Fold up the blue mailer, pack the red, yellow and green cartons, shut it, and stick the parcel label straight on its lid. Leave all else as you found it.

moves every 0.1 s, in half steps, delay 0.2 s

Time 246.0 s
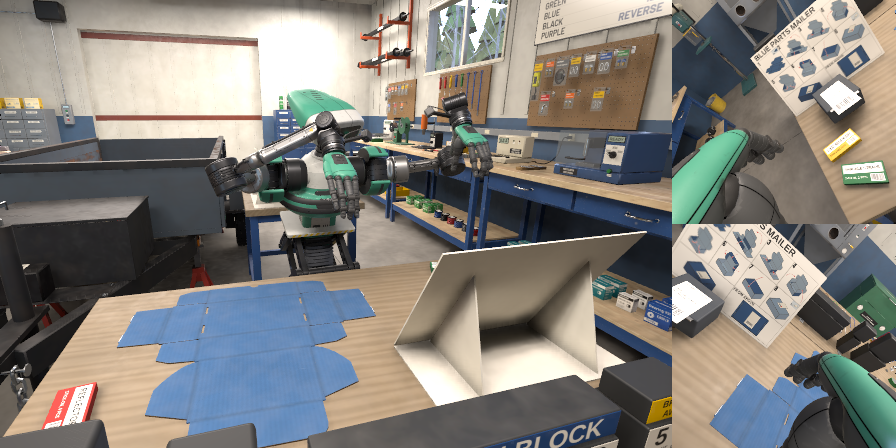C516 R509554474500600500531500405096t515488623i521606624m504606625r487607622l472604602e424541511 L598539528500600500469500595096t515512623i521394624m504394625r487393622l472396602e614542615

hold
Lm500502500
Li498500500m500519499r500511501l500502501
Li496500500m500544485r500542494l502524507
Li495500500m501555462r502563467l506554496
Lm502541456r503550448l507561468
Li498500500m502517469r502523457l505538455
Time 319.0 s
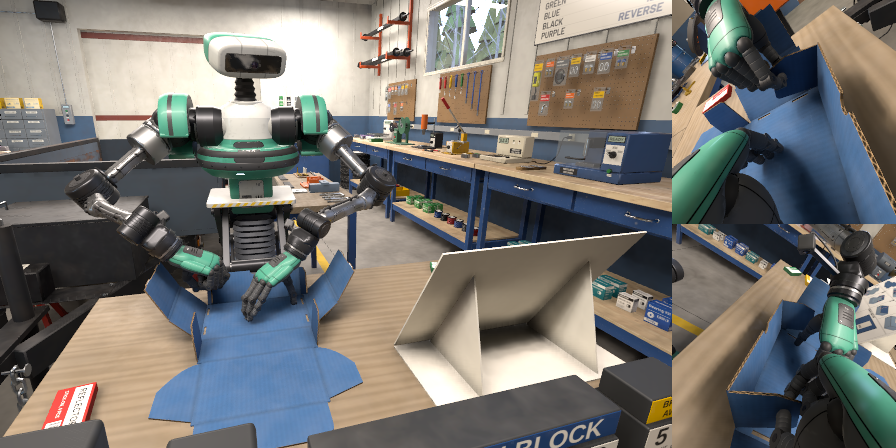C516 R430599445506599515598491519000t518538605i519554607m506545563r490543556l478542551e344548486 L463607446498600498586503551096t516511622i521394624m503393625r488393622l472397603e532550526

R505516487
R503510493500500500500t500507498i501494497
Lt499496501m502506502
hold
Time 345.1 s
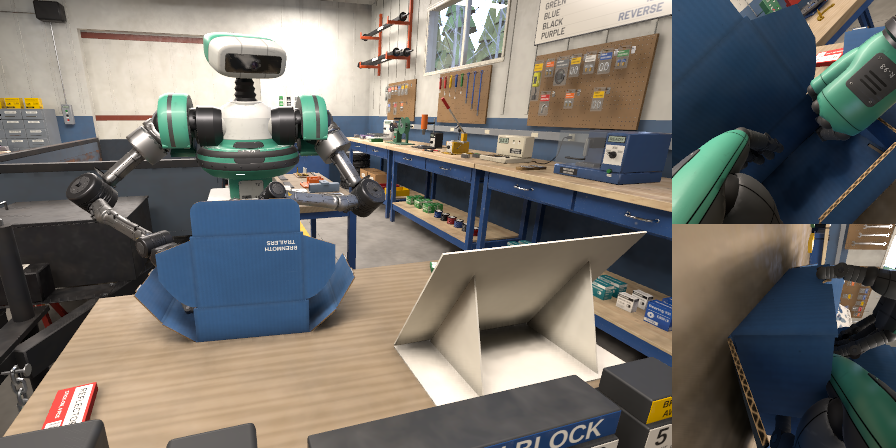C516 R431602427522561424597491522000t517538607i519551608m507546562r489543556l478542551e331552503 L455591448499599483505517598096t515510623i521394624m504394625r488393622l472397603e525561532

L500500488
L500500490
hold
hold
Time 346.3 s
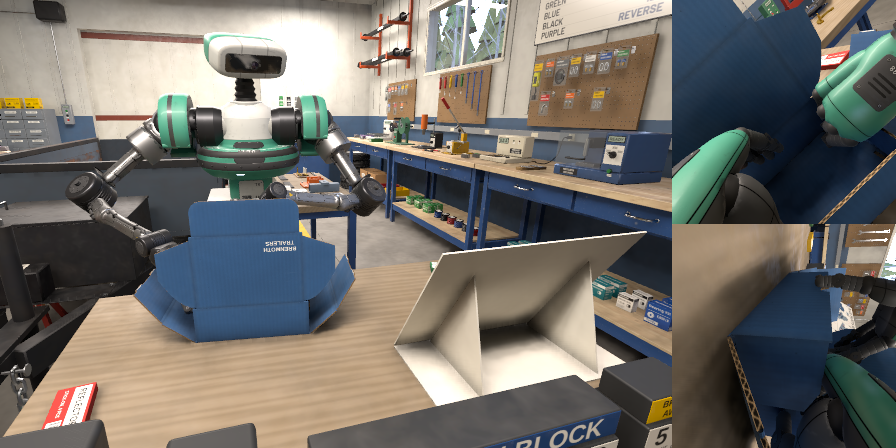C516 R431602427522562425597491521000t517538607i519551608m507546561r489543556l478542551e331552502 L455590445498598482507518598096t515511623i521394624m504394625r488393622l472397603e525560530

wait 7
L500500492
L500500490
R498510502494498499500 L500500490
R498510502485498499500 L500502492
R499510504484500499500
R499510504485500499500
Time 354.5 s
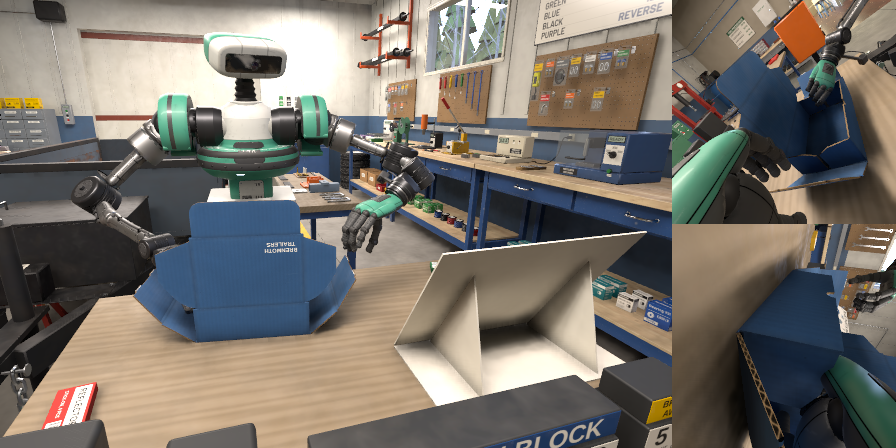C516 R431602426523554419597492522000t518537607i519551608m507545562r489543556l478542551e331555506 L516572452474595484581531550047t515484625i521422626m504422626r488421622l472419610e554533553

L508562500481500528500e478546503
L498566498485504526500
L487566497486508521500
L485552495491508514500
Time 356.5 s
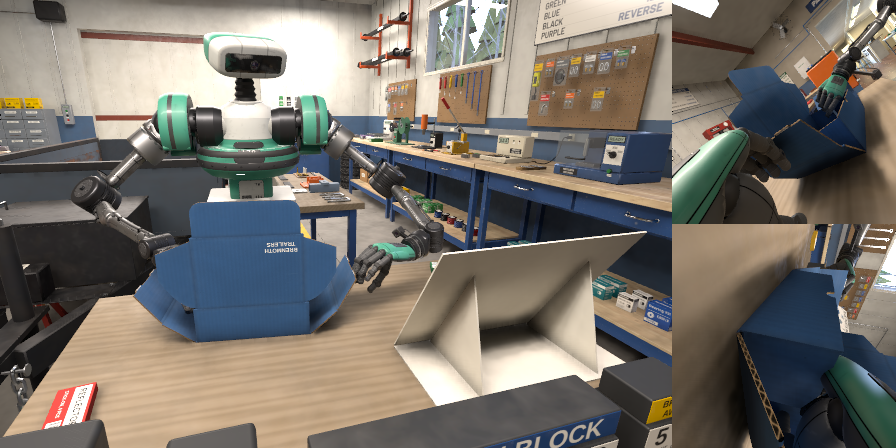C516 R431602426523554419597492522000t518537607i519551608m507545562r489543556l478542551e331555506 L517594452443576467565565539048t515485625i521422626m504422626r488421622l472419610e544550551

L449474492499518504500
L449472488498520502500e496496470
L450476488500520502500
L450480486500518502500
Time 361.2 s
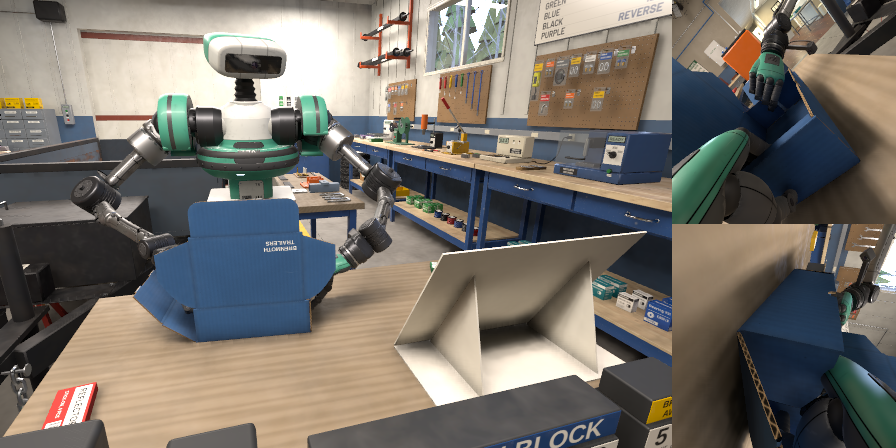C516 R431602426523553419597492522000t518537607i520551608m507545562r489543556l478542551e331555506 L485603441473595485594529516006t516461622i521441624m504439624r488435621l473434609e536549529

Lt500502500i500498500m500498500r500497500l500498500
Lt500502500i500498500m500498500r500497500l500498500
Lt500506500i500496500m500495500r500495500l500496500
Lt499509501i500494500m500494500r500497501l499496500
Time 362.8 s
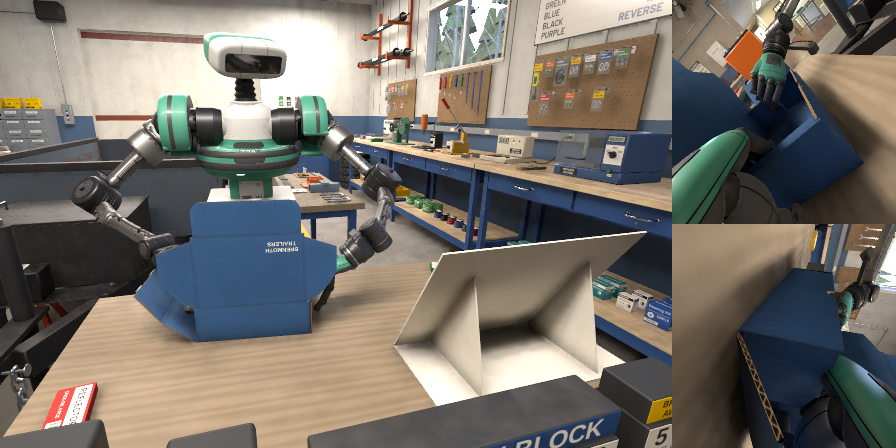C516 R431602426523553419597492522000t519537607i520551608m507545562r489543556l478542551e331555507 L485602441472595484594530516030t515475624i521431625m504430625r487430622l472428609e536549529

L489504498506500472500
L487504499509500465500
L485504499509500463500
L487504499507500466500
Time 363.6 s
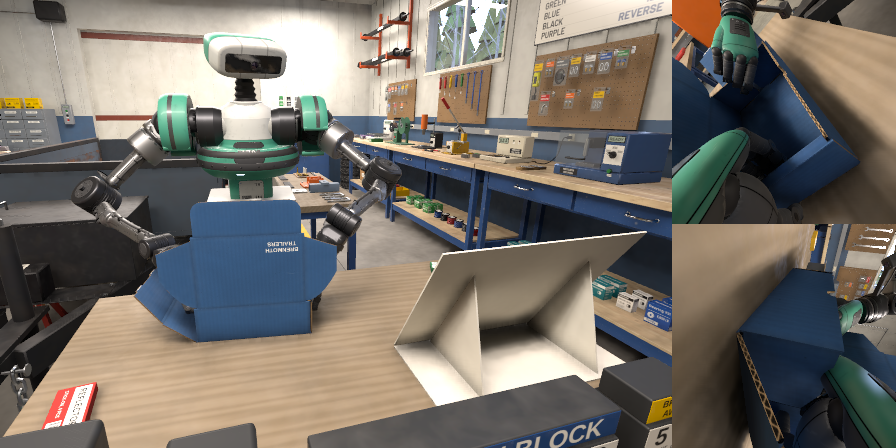C516 R431602426523553419597492522000t519537607i520551608m507545562r489543556l478542551e331555507 L483604441512599493598490517029t515475624i521431625m504432625r488431621l472428609e535543521

L502500500499500506500t500496500i500499500r500505500l500505500
L506498501497500517500t501500500i500501500r500504500l500504500
L508496500495500526500t501486496i500508498m500504499r500502500
L513496501494500530500t503473490i499516496m500508498r500504499
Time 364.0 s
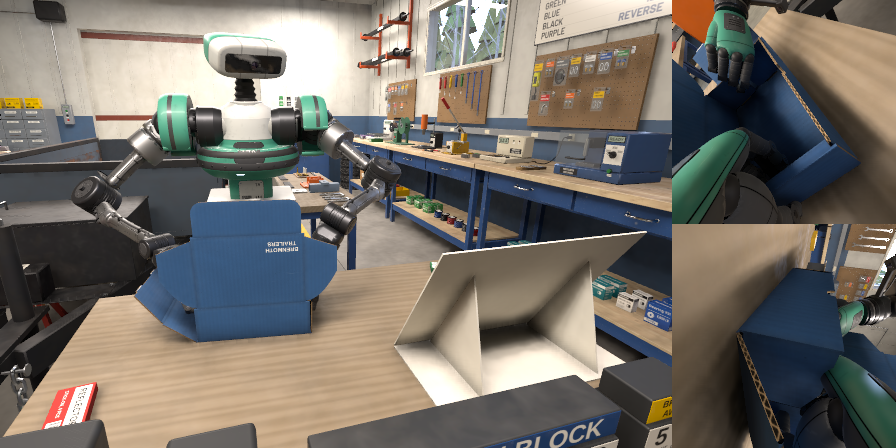C516 R431602426523553419597492522000t519537607i520551608m507545562r489543556l478542551e331555507 L483604441509599492598493517027t515473624i521431625m504431625r487434622l473434609e535543522

L513498501494500532500t504466485i499519494m500510497r501506498
L509498502495500534500
L504498501494500532500t504476489i500513495m500506499r500503499l500503500e502514518
L502498500495500526500i499514494r500503499l500504500
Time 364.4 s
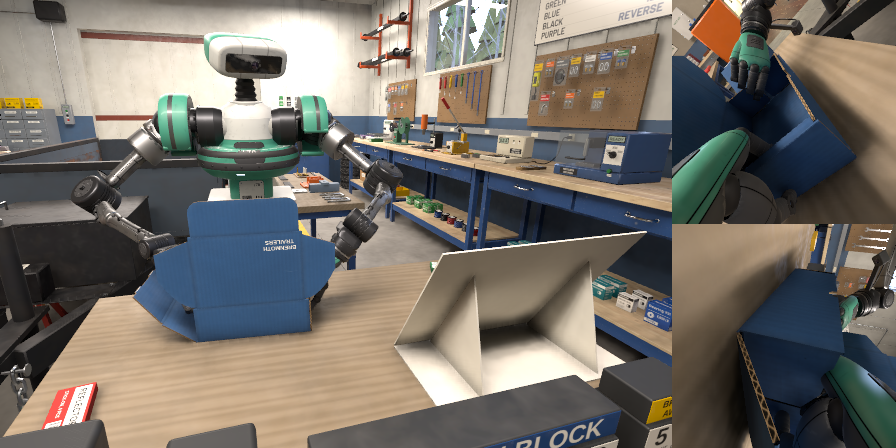C516 R431602426523553419597492522000t519537607i520551608m507545562r489543556l478542551e331555506 L485604441489599489598513518005t515460621i521442623m504439623r488439621l473435609e537545526

L502496498497498517500t504476489i499516494m501507498r500504499l500503499
L502496498498498511500i499515494
Lt504474488i500514494m500505498
Ll500502500
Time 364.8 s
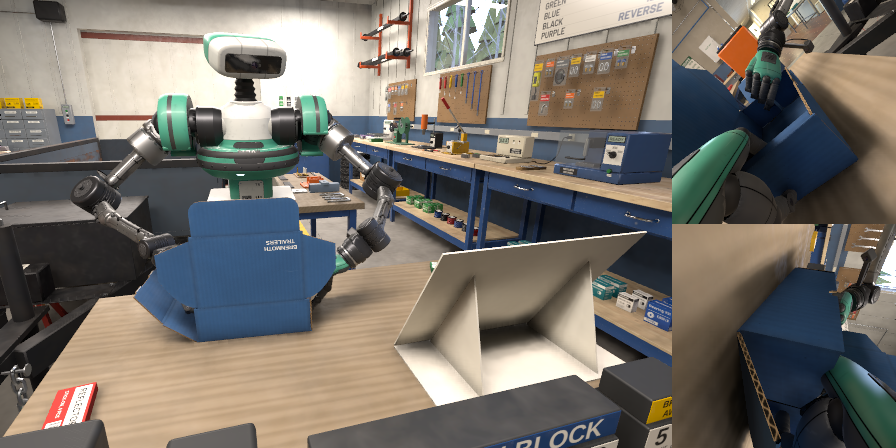C516 R431602426523553419597492522000t519537607i520551608m507545562r489543556l478542551e331555506 L485603442475596486595527516004t516461621i521443624m505441623r488439621l473435609e537548529

Lr500504499
hold
Lt503475488m501506497
L500496498496496503500t503478490i499511495m501505497
L498494498489494494500t502484494i499508497m500503498l499502500
L498492498483494487500t501488496i499506498m500502499r500503499
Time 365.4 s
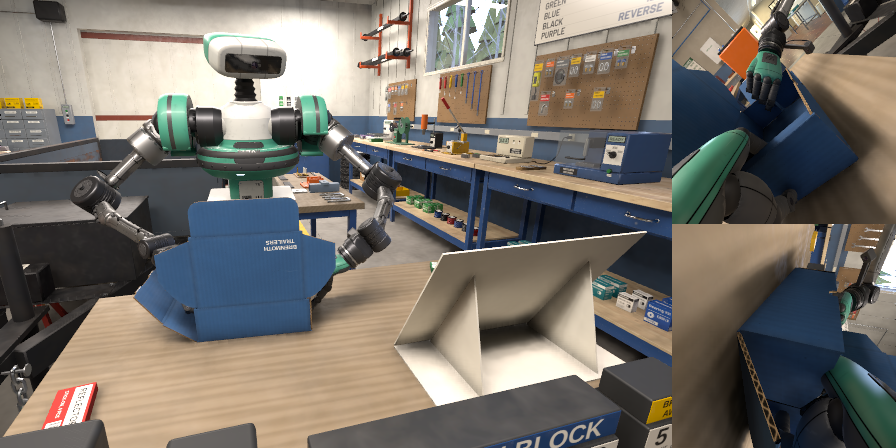C516 R431602426523553419597492522000t519537607i520551608m507545562r489543556l478542551e331555506 L485603442475596486595527516004t516460622i521442624m504441624r488439621l473434609e537548529

L496492501478494484500t500492498i500505498
L496496501476492483500t500494499m500502499l501502500
L496498503473492479500t500496499i500504499
L496500503471494477500i499502499
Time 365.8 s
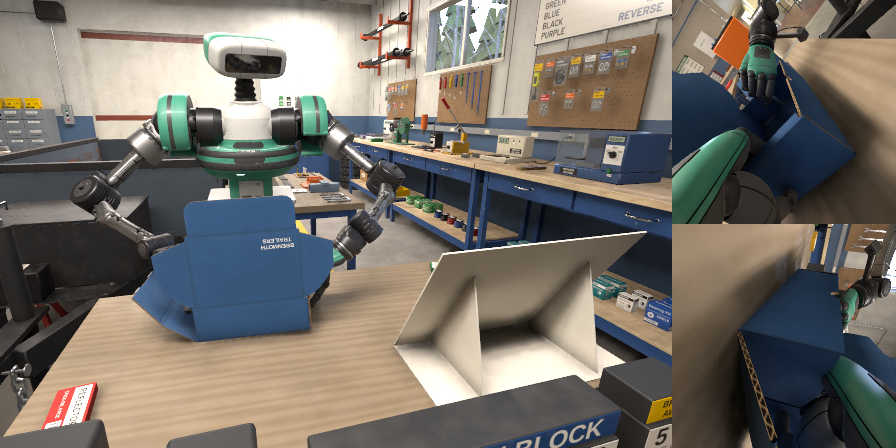C516 R431601426523553418597492522000t519537607i520551608m507545562r489543556l478542551e331555506 L485602441488595471597518517006t516461623i521442624m504440624r487438622l472435609e541546534

L496502503471496479500t500494498i499504499m500503499
L498504502469498480500t499495499i500503499
L498506502469500480500
L498508502470500482500
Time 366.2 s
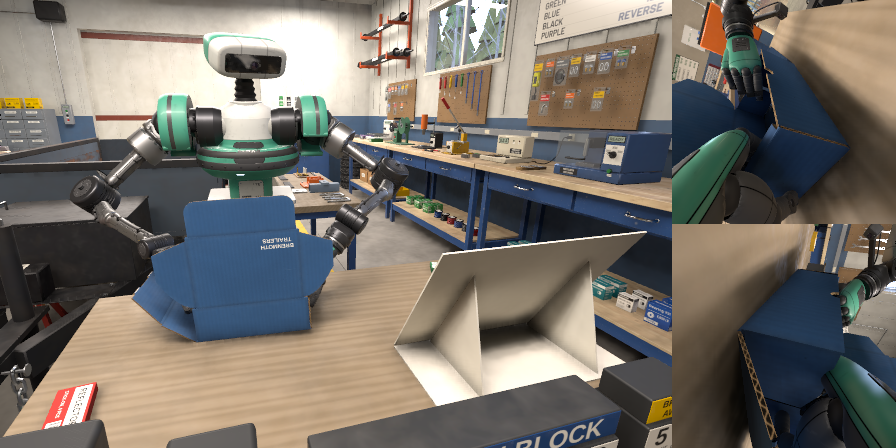C516 R431601426523553418597492522000t519537607i520551608m507545562r489543556l478542551e331555506 L485602441502589454598507518006t516462623i521442624m504440624r487439622l473436609e544545539

L498508502471500488500m500503499
L500510502472500494500
L500514500479500496500i500503500r500501499
L498516500485500497500t499494498
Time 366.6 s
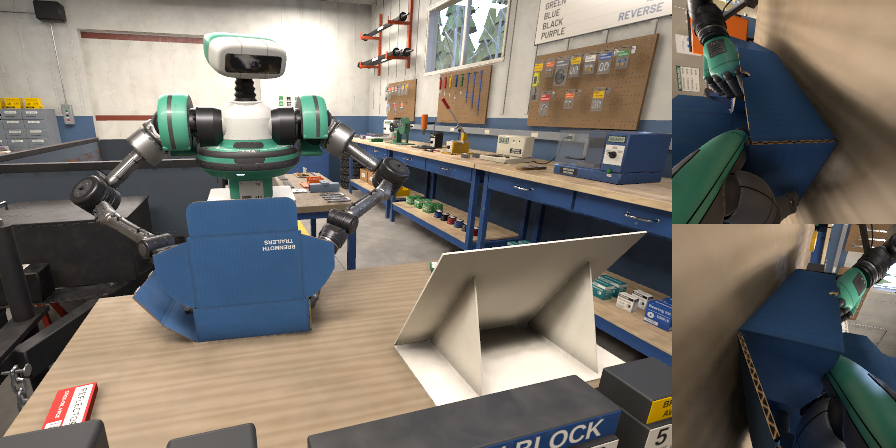C516 R431602426523553419597492522000t519537607i520551608m507545562r489543556l478542551e331555506 L485603441512574434598500517006t516463623i521442624m504441624r487441621l473436609e545546545

L498518500491500498500
L500522500t498493498m500502499r500499501
L502526500
L502528502t500491497i499503499m500500501
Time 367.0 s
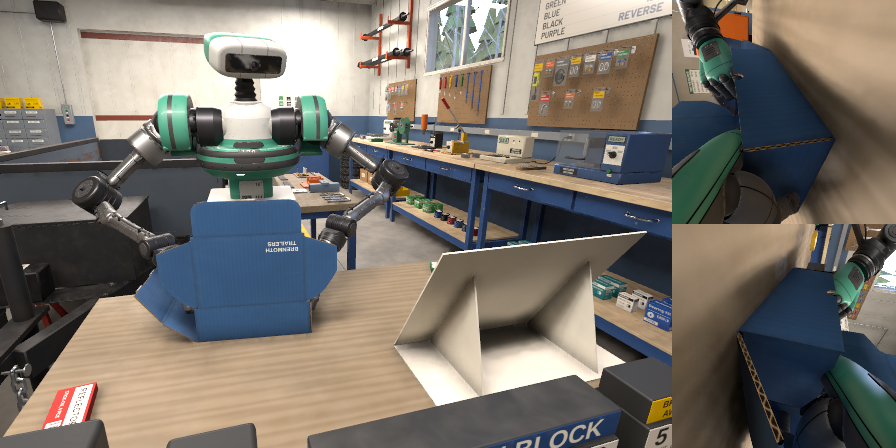C516 R431602426523553418597492522000t519537607i520551608m507545562r489543556l478542551e331555507 L484603441513570430598500518006t516464624i521443625m504442623r487441620l473436609e545548547

L502532502r500501500
Rt503513492 L502534500
Li500503499
L502532502493502497500
hold
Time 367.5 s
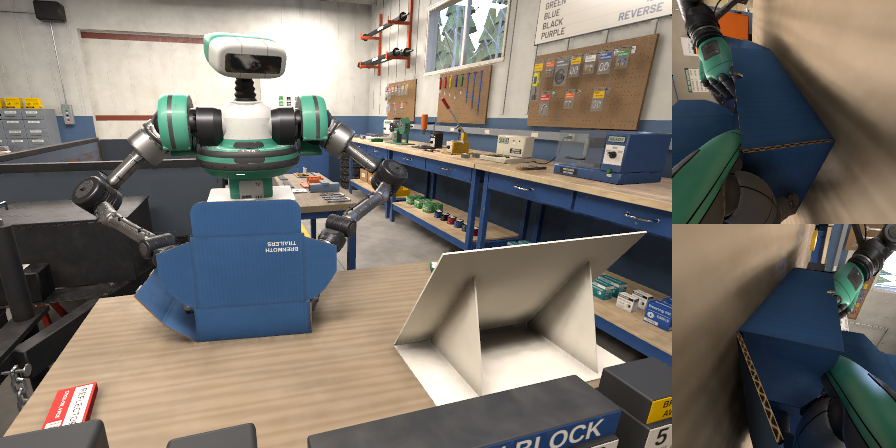C516 R431602427522553418597492522000t519537607i520551608m507545562r489543556l478542551e332556507 L484604441513571431598501518006t515464624i521443625m504442624r487441621l473436609e545548546

hold
L502524500t501493498i500502499
L502514500t500498500i500501500
L502504500t500501500i500499500m500499500r500499500l500499500
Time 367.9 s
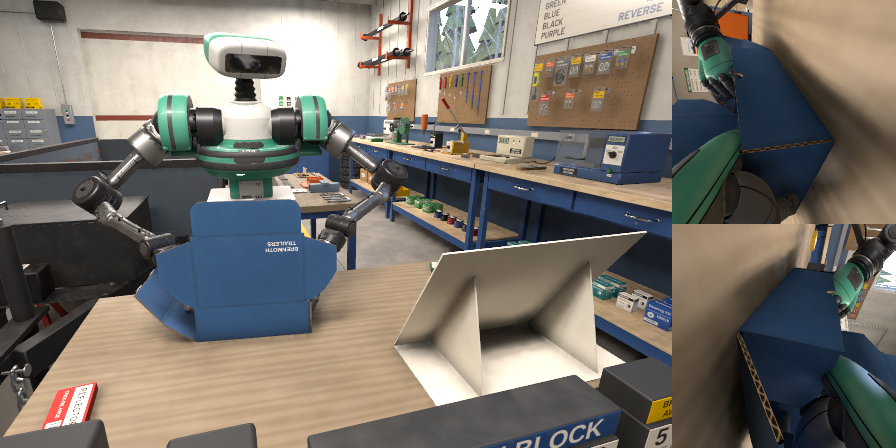C516 R431601427522553418597492522000t519537607i520551608m507545562r489543556l478542551e332556507 L484604441513571431598500518006t515464624i521443624m504442624r487441621l473436609e545548546

L502494500496502499500t500501500i500499500m500498500r500498500l500498500
L502474500509500502500t500502500i500498500m500497500r500497500l500497500
L502454502522500506500t500502500i500498500m500497500r500497500l500497500e514468481
L503446504530500506500t500507500i500494500m500494500r500493500l500494500
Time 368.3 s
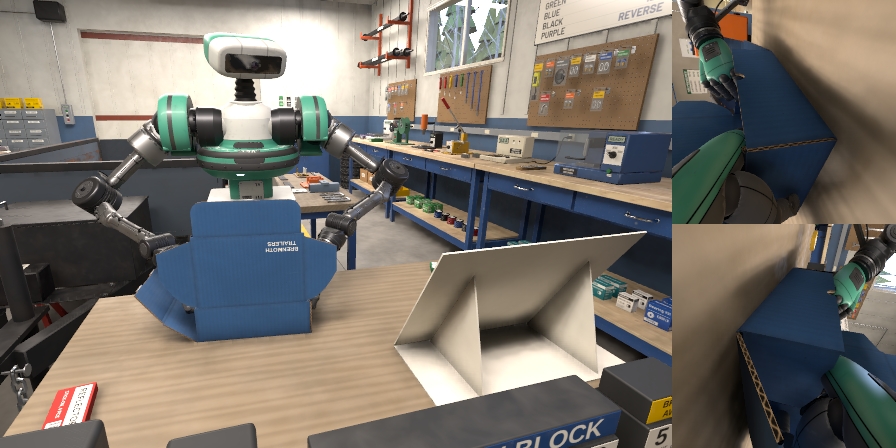C516 R431601427522553418597492522000t519537607i520551608m507545562r489543556l478542551e331556507 L484603442512572432598500518010t515465624i521440625m504440625r487440621l473435609e545547547

L503450504536500507500t500508500i500492499m500493500r500492500l500494500
L503456504536500507500t500507500i500493499m500494500l500497500
L503464504536500507500t500504500i499496499
L505472503536500507500
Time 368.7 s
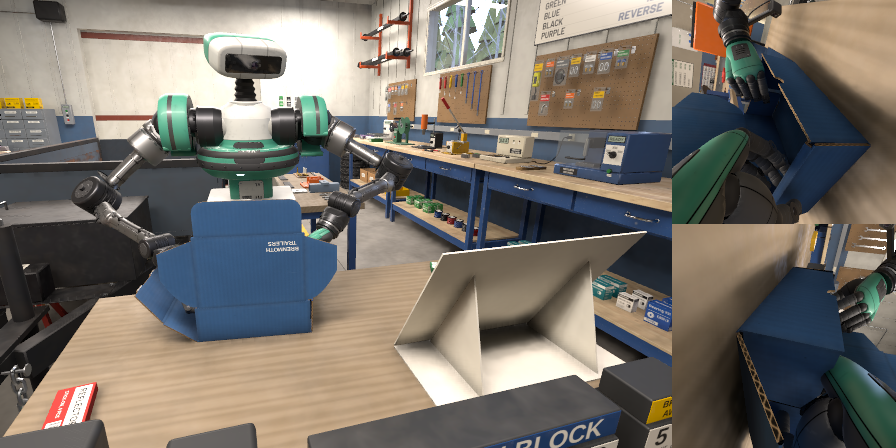C516 R431601427523553418597492522000t519537607i520551608m507545562r489543556l478542551e331556507 L485591443509587452598500518028t515473624i521429625m504432625r487431621l473428609e547540540

L506474499536500507500t500502500
L506474499536500507500i500501500
L504474501536500507500t500496499i501500500m500501500
L504478501534500507500t501487498i500504500m500503500
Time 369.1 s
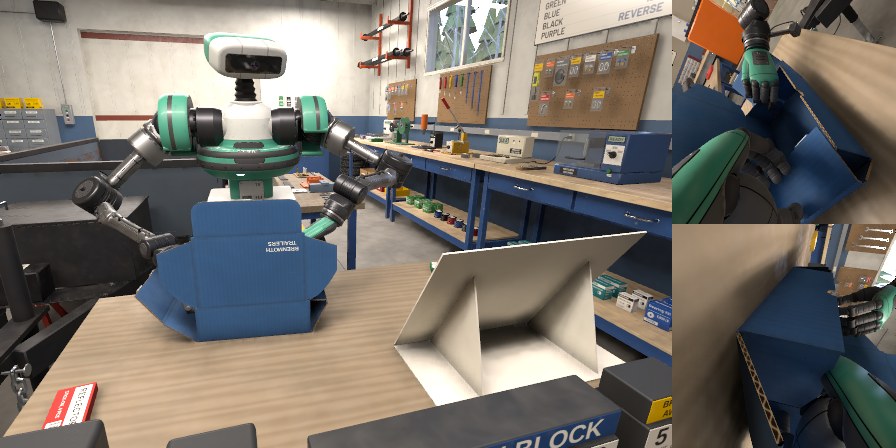C516 R431601427523553418597492522000t519537607i520551608m507545562r489543556l478542551e331556507 L486586445504597476598500518031t515475624i520428625m504430625r487430621l473428609e545538532

L504480499532500506500t500501501i500500501m500500501
L502484500523500503500t500501500m500500501
L500490500515500503500t500507501i500501500m500499500
L502496500
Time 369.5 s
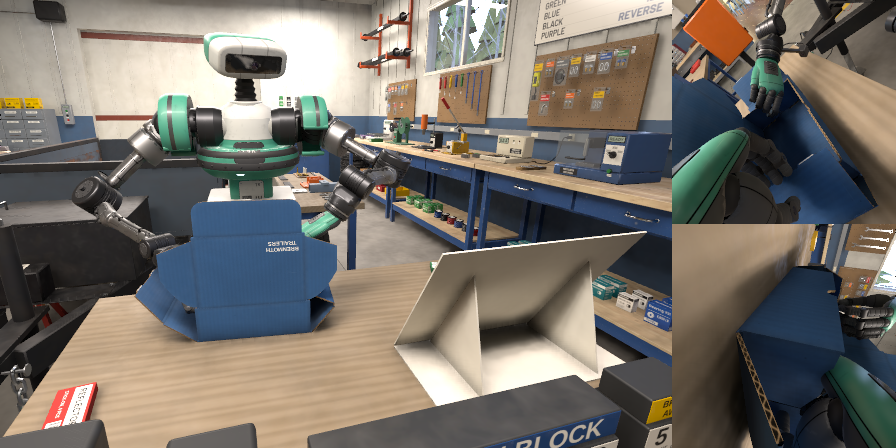C516 R431601427523553418597492522000t519537607i520551608m507545562r489543556l478542551e331556507 L487582446500600496598500517025t515470624i521430625m504432625r487430621l473428609e542537527

Lt500503501
L500500498
hold
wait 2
L500502498
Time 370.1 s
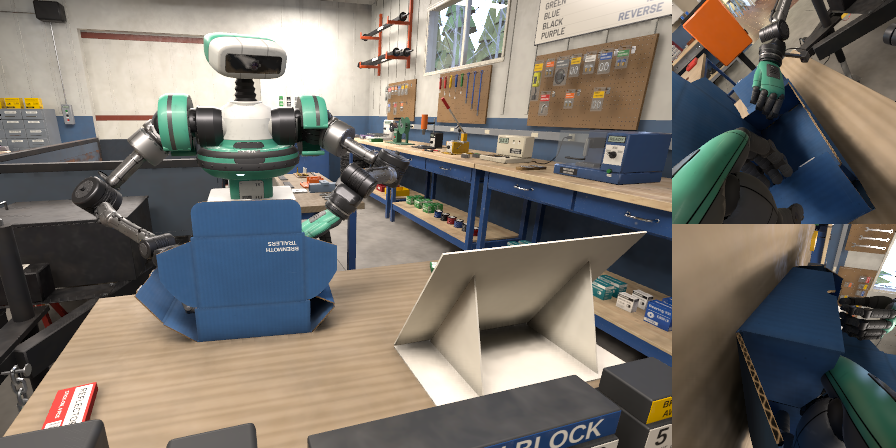C516 R431601427523553418597492522000t519537607i520551608m507545562r489543556l478542551e331556507 L487581446499600501598500518030t515476625i521431625m504431625r487430621l473428609e541536525

L500504498
hold
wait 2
L513514503499500515500t500505500i500494501m500494500r500495500l500494500
L528528506495498527500t500509500i500491501m500490500r500491500l500491500
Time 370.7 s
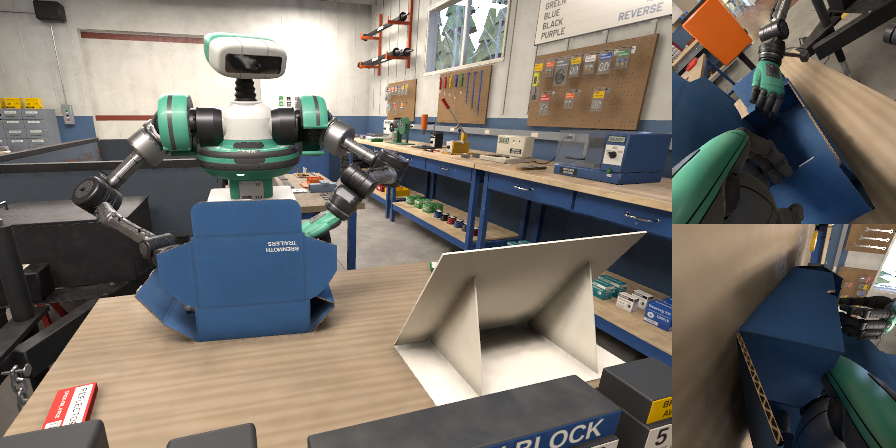C516 R431601427523553418597492522000t519537607i520551608m507545562r489543556l478542551e331556507 L487581446499600501598500518030t515476625i521431625m504431625r487430621l473428609e541537525

L537536509493498534500m500492500
L535536509493498536500e507522535
L528536508493498534500i501498499
L520536506492498532500
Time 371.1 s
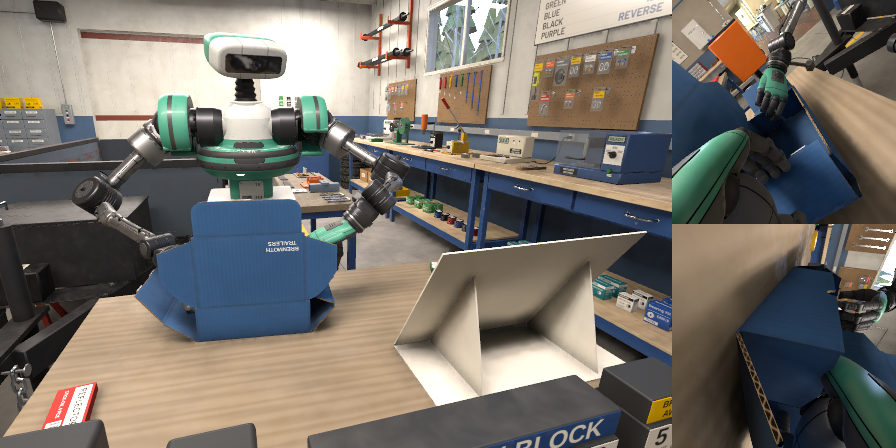C516 R431601427523553418597492522000t519537607i520551608m507545562r489543556l478542551e331556507 L492587448476597497595524518047t515484625i521422626m504422625r487422621l473420609e543541532

L502534502495500527500
L485528499498500519500
L466520495
L452516494501500496500i499499501m500498502
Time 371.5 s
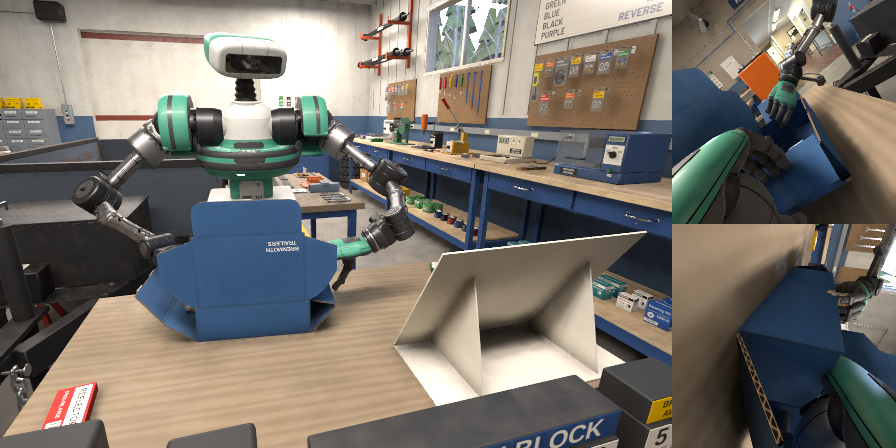C516 R431601427523553418597493522000t519537607i520551608m507545562r489543556l478542551e331556507 L493592449457590492588544517047t515485625i522423625m504424624r487421621l473420609e541547535

L443516491503502487500i499496502m500496503
L441516490507502482500m500495503
L445520491506500480500t501496500i500498501m500497502r500501500l500501500
L454526493506500480500t501488499i500503500m500500501r500507500l500506500
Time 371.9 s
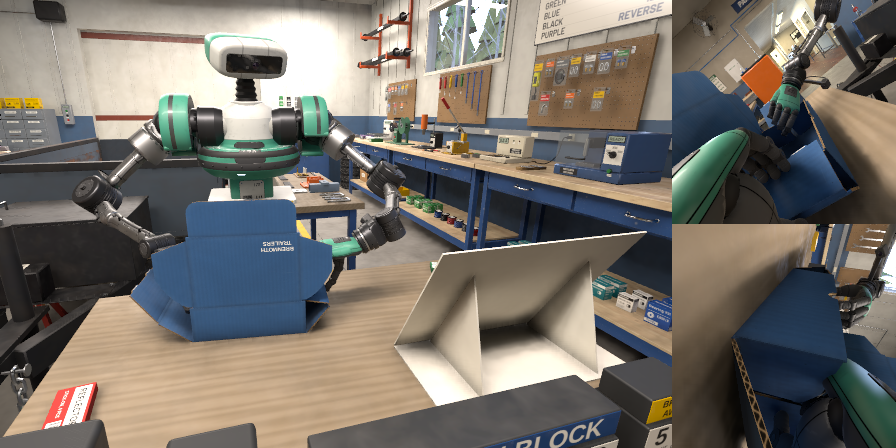C516 R431602427523552418597493522000t519536607i520551609m507545562r489543556l478542551e331555507 L486591447460591492590541517052t515491625i521423625m504425624r487421621l473420609e540547533

L467530497505502485500t501477497i500509499m500502500
L473536497503502487500t502462493i500514498m500504500
L479544496500500482500t503453489i499518496m500506499
L482552492498498472500i499517497
